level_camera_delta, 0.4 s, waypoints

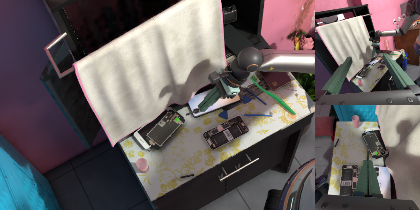R -26 1397 670, -60 77 -22, -35 0 94, 1. L -117 1168 245, 24 7 97, 94 24 -25, 80. Camera 1518, -11 89 44, 99 12 0

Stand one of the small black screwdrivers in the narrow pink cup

R500500500507490502499 L500500500
